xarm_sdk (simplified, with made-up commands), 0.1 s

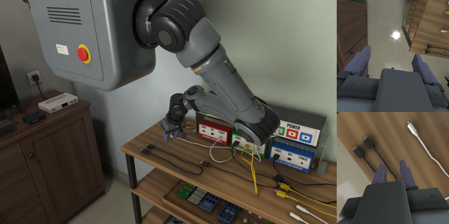R 287 -9 77, 17 37 -91, 91 -41 0, 32. L 360 370 359, 0 0 -100, 0 -100 0, 94. Base. Camera -472 -613 704, 69 55 -46, 60 -80 -5
right.set_servo_cartesian([286.6, -9.0, 77.0, 179.9, -24.1, 66.1])
right.set_gripper_position(292)
left.set_servo_cartesian([360.2, 369.6, 359.3, -180.0, 0.0, 0.0])
left.set_gripper_position(850)
base.move(0.0, 0.0, 0.0)

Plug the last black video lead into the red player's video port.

right.set_servo_cartesian([267.1, 12.1, 76.0, 179.9, -24.1, 75.1])
left.set_servo_cartesian([359.9, 369.7, 359.1, -180.0, 0.0, 0.0])
base.move(0.1, 0.0, 0.0)
